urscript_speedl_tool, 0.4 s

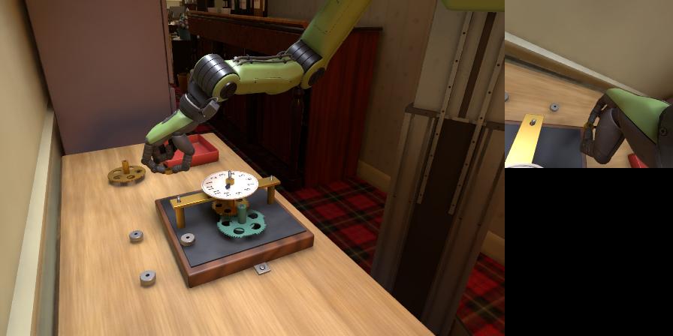R -169 326 626, 1 100 0, -100 1 1, 4, tips 18 33 106, 19 59 108, 6 45 63, -10 43 56. Base. Camera 430, 0 44 90, 100 -1 0

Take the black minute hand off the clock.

speedl(in_tool([-0.006, 0.021, 0.117, 0.02, 0.01, -0.16]), a=5)
rq_move(255)
set_thumb([0.000, 0.000, 0.000])
set_index([0.000, 0.000, 0.000])
set_middle([0.000, 0.000, 0.000])
set_ring([0.000, 0.000, 0.000])
set_base([0.000, 0.000, 0.000])
